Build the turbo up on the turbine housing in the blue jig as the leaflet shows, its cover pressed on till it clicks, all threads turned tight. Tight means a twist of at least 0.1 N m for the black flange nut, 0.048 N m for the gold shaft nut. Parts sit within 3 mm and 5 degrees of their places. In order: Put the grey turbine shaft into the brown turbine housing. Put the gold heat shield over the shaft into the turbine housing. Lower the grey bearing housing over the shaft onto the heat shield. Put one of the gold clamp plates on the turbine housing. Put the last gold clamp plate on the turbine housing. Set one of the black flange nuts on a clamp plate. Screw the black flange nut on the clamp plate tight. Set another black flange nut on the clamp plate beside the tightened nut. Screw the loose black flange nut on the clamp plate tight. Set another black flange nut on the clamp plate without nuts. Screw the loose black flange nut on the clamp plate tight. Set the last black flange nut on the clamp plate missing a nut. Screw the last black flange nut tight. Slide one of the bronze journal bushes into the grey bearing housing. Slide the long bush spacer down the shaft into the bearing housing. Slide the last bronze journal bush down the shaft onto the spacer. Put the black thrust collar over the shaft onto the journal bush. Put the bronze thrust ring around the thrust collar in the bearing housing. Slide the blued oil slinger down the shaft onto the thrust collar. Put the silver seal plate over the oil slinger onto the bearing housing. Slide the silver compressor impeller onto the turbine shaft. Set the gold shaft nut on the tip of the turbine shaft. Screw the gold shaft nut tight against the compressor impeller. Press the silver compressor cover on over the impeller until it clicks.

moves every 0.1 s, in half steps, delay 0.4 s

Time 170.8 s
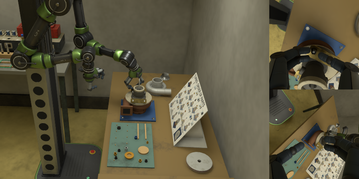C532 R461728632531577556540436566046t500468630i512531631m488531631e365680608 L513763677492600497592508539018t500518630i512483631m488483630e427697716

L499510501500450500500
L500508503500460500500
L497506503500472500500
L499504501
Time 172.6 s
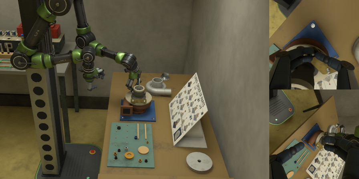C532 R461728632531577556540436566046t500468630i512531631m488531631e365680608 L513766677495600493568509573003t500511630i512491631m488490631e431697714

Lt500495497
hold
Lt500496498
hold
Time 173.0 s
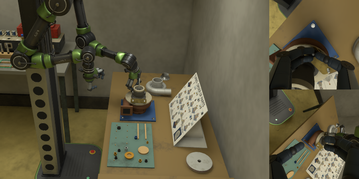C532 R461728632531577556540436566046t500468630i512531631m488531631e365680608 L513766677495600493568509573003t500511630i512492631m488491631e431697714

hold
L499500501t500494496i500505497m500505497
L499502501t500491494i500507496m500508496
L499502501500510500500
L499502501500518500500
L499502501500526500500t500490494i500508496m500508495
L499502501500528500500t500489493i500510495m500509495
L499502501500530500500t500488492i500511494m500510494
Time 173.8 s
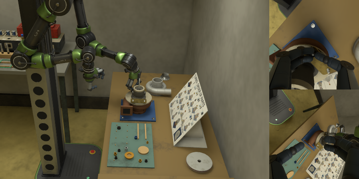C532 R461728632531577556540436566046t500468630i512531631m488531631e365680608 L513766677494600493568509573002t500510629i512491630m488491630e431697714

L499500501500528500500
L499500501501520499500
hold
hold
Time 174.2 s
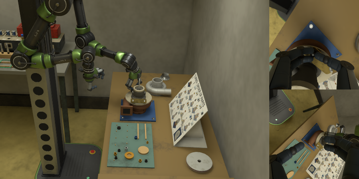C532 R461728632531577556540436566046t500468630i512531631m488531631e365680608 L513766677493600494578509562002t500510629i512491630m488492630e430697714

L497500500500502500500
hold
hold
L497500500500510500500
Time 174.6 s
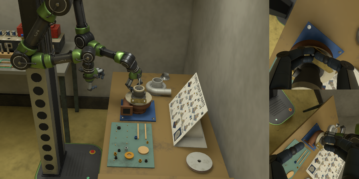C532 R461728632531577556540436566046t500468630i512531631m488531631e365681608 L513766677493600495584509554000t500509628i512492630m488492630e429697715

L497500500500518500500
L497500500500526500500
L497500500501526499500
L497500500501520499500
Li500504499m500507496
Lt500494498i500501501m500501501
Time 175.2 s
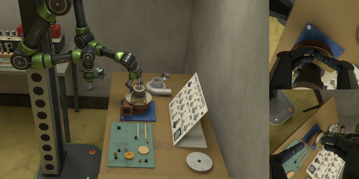C532 R461728632531577556540436566046t500468630i512531631m488531631e365680608 L513766677492600495586509550000t500510628i512492630m488492630e429697715

L492504500t500496500i500500502m500499502
Lt500499501i500498503m500497503
L492504500t500500501i500497502m500496502
L492500500t500503502i500494503m500493503
